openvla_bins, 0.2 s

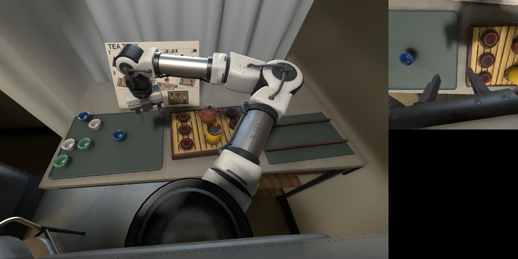R -161 -50 588, 1 57 82, 95 -27 18, 60. Base. Camera 605, 0 -58 -82

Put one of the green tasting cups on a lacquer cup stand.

93 141 123 127 126 127 140 128 128 128
